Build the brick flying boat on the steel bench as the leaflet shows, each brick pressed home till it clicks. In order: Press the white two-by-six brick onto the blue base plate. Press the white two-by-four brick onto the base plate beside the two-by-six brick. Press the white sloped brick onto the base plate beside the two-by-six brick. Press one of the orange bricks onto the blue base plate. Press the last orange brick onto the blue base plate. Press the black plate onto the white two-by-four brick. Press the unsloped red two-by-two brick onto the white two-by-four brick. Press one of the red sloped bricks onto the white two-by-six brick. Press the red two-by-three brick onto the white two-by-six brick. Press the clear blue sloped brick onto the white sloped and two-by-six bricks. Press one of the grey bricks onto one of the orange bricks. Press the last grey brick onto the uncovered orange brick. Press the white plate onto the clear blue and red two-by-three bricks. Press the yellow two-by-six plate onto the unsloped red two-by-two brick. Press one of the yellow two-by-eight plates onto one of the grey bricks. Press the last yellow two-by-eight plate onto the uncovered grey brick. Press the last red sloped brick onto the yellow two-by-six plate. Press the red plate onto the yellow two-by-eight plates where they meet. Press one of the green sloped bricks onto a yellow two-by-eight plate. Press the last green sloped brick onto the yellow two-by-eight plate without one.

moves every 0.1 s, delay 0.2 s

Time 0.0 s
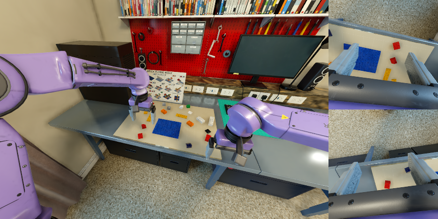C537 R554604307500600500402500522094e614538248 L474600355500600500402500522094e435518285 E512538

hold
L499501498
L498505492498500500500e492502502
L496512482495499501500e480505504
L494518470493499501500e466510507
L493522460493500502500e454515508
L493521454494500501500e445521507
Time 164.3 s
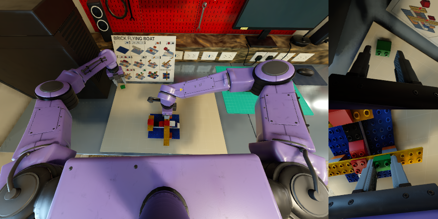C563 R504655319500600500504500600030e581569312 L421661384500600500594500534048e408583305 E499563

hold
hold
R501515500
hold
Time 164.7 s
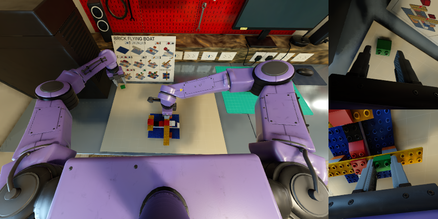C563 R503655320499600501504499600031e581569313 L421661385500600500594500534048e408583306 E499563

hold
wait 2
R501509500
R501503500
R502502500
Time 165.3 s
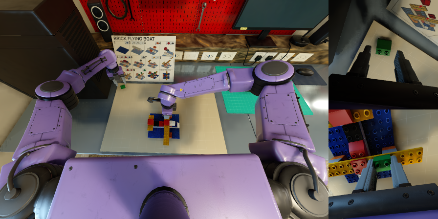C562 R503655320499600501504499600030e581569313 L421661385500600500594500534048e408583306 E499563

R503502500
hold
hold
R502503500
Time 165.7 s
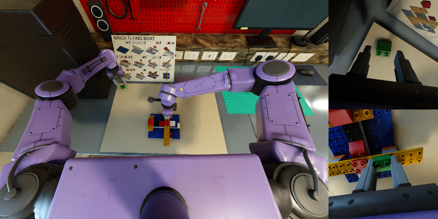C563 R504655319499600500504500600030e582569311 L422661384500600500594500534048e408583305 E499563

R502506500500500499500
R501510499
R501513499
R501513499
hold
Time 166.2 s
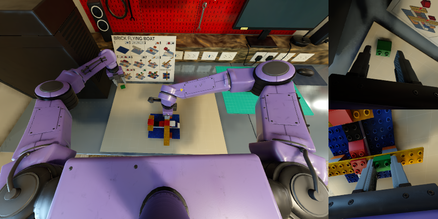C563 R504656319500600500503500600030e582569312 L421661384500600500594500534048e408583305 E499563

hold
hold
R501506499 L500507502
R501501499 L500513502500499500500
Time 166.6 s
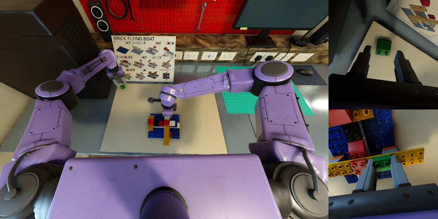C563 R504656320499600500503500600031e581570312 L421661385500600500594500534048e408583305 E499563

R501500499 L500519501
L500520501
L500516499
L500510499
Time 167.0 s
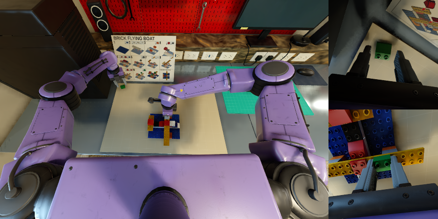C563 R504656319499600500503500600030e582569311 L422665384500600500594500534048e410584305 E499563

L500505500
hold
hold
hold
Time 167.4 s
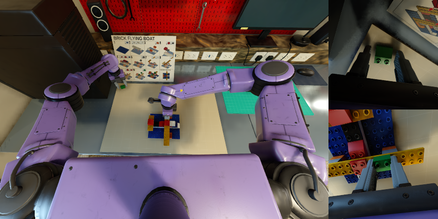C563 R504656319500600500504500600030e582569312 L421668384500600500594500534048e411587305 E499563

R501500499499500499510 L500500499500500500460
L500500499500500500460
L500500500500500500466
R500500500500500500500 L500500500
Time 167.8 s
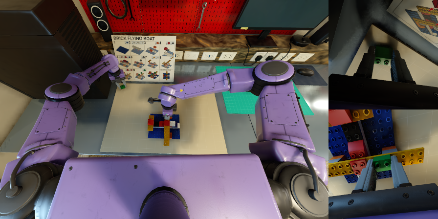C563 R504656319500600500504500600041e582569312 L422669384500600500594500534031e411587305 E499563

hold
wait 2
R500489500 L502490497500502500500
R501478500 L506481493500505500500
R508471501 L517472481500513500500e470481490
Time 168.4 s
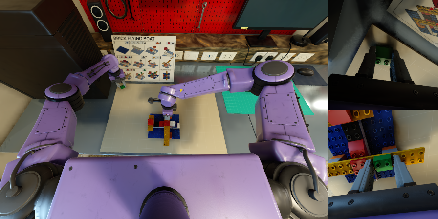C563 R504656319500600500504500600040e581569312 L421669384500600500594500534030e411587305 E499563

R518472500 L530470468500522500500e463479483
R535482501 L540473456500529500500
R552493502 L546478449500532500500
R564505503e556500471 L549483446499533500500
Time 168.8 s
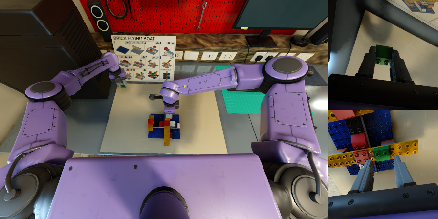C563 R507648319500600500504500600040e585565310 L427661378500600501598500520030e404582302 E499563

R570513504 L551486445499534500500
R571517504 L551488445499534500500
R570519504 L550489444499534500500e492495494
R565518503 L550489444499534500500e496497497
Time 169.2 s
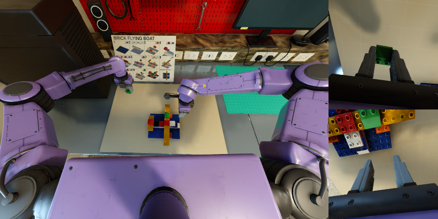C563 R527649320500600500504500600040e601563302 L442655361499600501599501483030e394576297 E499563

R558517502 L550489444499534500500
R546513502 L551489445499535500500
R534510501 L551489446499535500500
R520506501 L550489445499534500500e515497511
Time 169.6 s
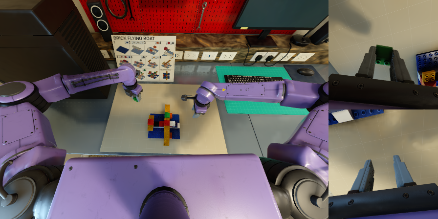C563 R547654322499600500504500600040e616565289 L458651344500600501586501448030e393574296 E499563

L550489445499534499500e519498513
L549489445499534499500e523499515
R501500500 L550489445499534500500e529498518
L550489445499534500500e534499519
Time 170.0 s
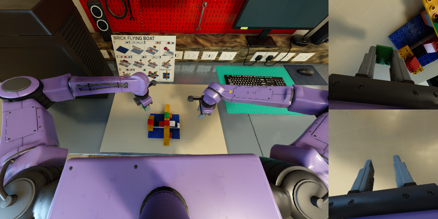C563 R554656322500600500504500600040e620566284 L475647326500600501560501420030e397573299 E499563

L550491445500533500500e540500520
L549495447500532500500e543502519
L545501450500531500500e544505517
L536511460499525499500e540513512
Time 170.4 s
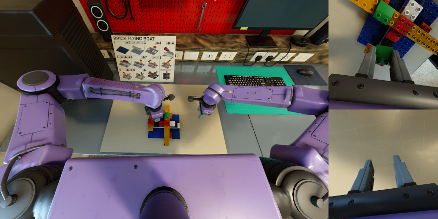C563 R554657322500600500504500600040e620566284 L491645309500600500526500404030e407573305 E499563

L526519471499519499500
L515523483
L506521492
L502514497
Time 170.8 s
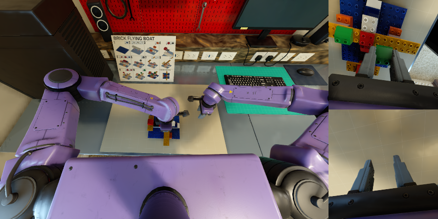C563 R554656322500600500504500600040e620566284 L502648296500600500499500400030e420575310 E499563

L500508499500501500500
L500503500
hold
hold
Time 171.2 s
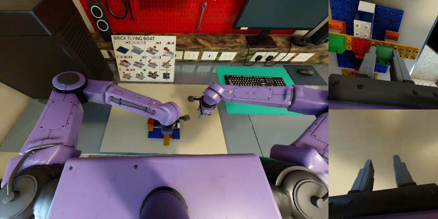C563 R554656322500600500504500600040e620566284 L503652295500600500496500400030e423579310 E499563

L500503500
L501505500
L501507499
L501506499
L500506500
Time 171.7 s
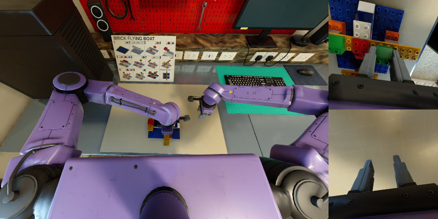C563 R554656322500600500504500600040e620566284 L503653295500600500496500400030e423579310 E499563

L500507500
L500510500e500509499
L500513500e500513498
L500513500e500510499
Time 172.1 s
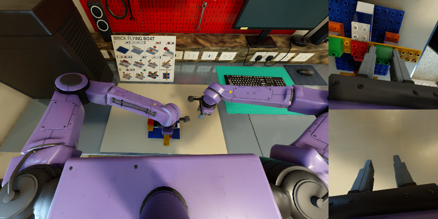C563 R554656322500600500504500600040e620566284 L503655295500600500496500400030e423580310 E499563

Le500508499
hold
hold
hold
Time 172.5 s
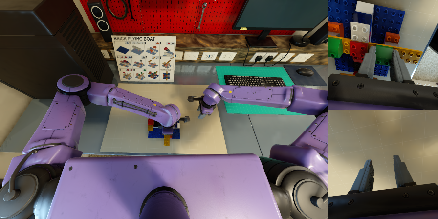C563 R554657322500600500504500600040e621567284 L504656296500600500496500400030e424582311 E499563

L500506500
L500501500
L500500500
L500499500500500500510
hold
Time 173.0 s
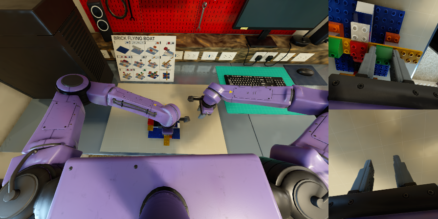C563 R554656322500600500504500600040e620566284 L504656295500600500496500400030e423581310 E499563

hold
hold
L499498500
L499490500
L496480501500499500500
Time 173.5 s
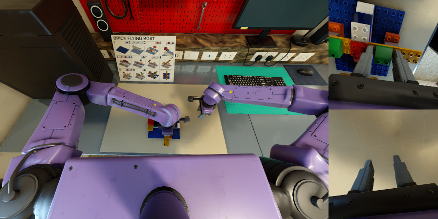C563 R554656322500600500504500600040e620566284 L504655295500600500496500400040e423581310 E499563

L484470505500495500500e479480497
L470467511500491500500e464477492
L453469516500487500500e447480483
L442474520500485500500e436483474
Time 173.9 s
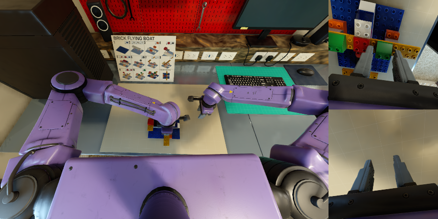C563 R554656322500600500504500600040e620566283 L502650295500600500497500400040e421577310 E499563

L434480522500484500500
L431485522499484500500
L430487523499484501500
L431488522499484501500e444494450
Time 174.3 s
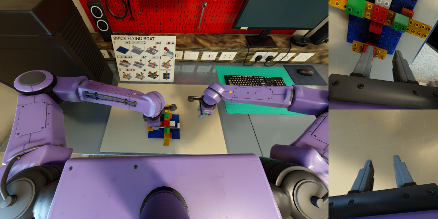C563 R554657322500600500504500600040e620566284 L486642301501600500513500401040e403572303 E499563

L436489521500485501500e451498450
L443491518500487501500e460501454
L454493515500489501500
L466495512500492501500
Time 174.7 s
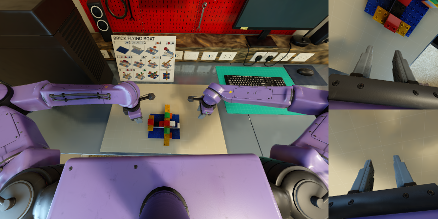C563 R554657322500600500504500600040e620566284 L464637308501600500530500404040e384569288 E499563

L480497507
hold
hold
hold
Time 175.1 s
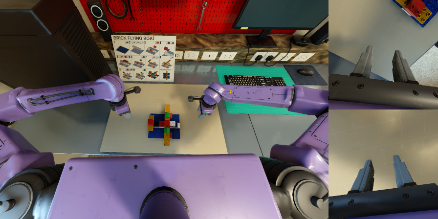C563 R554656322500600500504500600040e621566284 L452635313500600500539500408040e376569278 E499563

L499500500
hold
hold
hold
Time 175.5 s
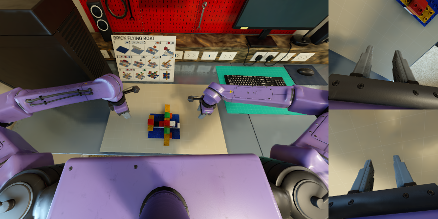C563 R554656322500600500504500600040e620566283 L451635313500600500540500408040e376569277 E499563

hold
hold
hold
hold
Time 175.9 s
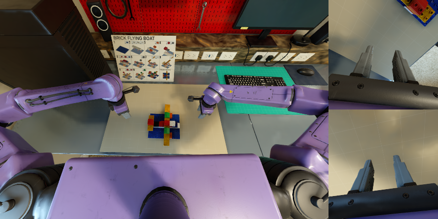C563 R554656322500600500504500600040e620566284 L451635313500600500540500408040e376569277 E499563

done
